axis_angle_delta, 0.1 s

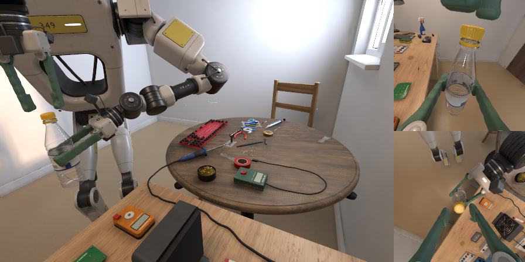R 437 25 319, 0 0 -100, 9 100 0, 52. L 442 18 171, 47 -81 -35, -87 -50 -1, 54. Camera 991 287 415, -90 21 -39, 25 96 -7

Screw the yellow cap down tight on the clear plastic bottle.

right position: -0.1 0.1 -1.3; rotation: 0.98 -0.19 -0.03 0.1; gripper: 4.9
left position: 0.0 0.0 0.0; gripper: 5.1
